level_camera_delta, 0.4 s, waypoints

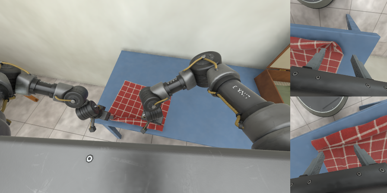R 42 694 228, 4 99 13, -95 0 32, 80. L -244 695 263, 9 97 25, -95 0 32, 70. Base. Head 3 60. Camera 755, 0 87 50, 100 0 0

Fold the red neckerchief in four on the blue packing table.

R501494500500500500499 L500494500500500500499 B500500500
